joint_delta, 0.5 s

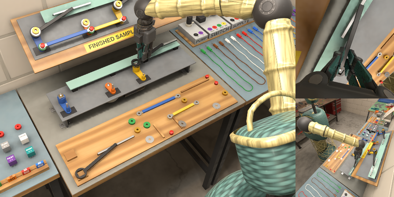R joints 133 26 29 81 -43 -67 103, 862 -282 145, 0 -1 -100, -98 -17 0, 12. Torso joints 540. Camera -17 416 1120, 51 -42 -75, -61 -79 3

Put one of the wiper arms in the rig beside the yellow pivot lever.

R495499496503499509501488
